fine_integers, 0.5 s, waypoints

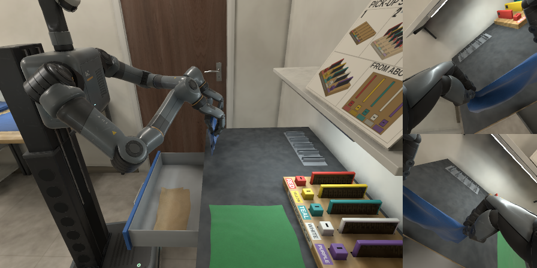R 581 -36 957, 1 1 -100, 99 -17 1, 0, tips 17 33 123, 24 48 124, 6 50 125, -13 48 121. L 615 155 957, 0 0 -100, -99 16 0, 0, tips 16 -40 122, 24 -52 125, 6 -48 125, -13 -48 121. Base. Camera 445 -892 1379, 8 89 -45, 99 -11 -5
58109,-3605,95670,23962,20286,177,0,1731,3252,12304,2353,4774,12403,560,4970,12496,-1261,4755,12077,61472,15545,95714,-20412,23875,-30,0,1642,-3975,12229,2386,-5162,12529,560,-4754,12484,-1264,-4792,12119,0,0,0

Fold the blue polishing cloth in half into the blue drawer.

54163,-6396,95573,23945,20451,89,0,2127,6522,10859,2151,2847,11391,560,4025,11943,-1267,4832,12094,57385,12857,95557,-20366,23870,-144,0,2108,-6840,10778,2177,-2953,11487,560,-3813,11932,-1301,-4849,12119,-1,0,4
